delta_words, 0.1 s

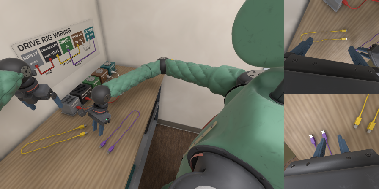R -229 580 409, -21 94 -26, -81 -2 59, 36. L -440 432 439, -1 98 17, 100 0 9, 110. Base. Camera 1485, 0 64 77, 100 0 0

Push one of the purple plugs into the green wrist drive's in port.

R right 20 down 12 near 24 ccw 4 L right 0
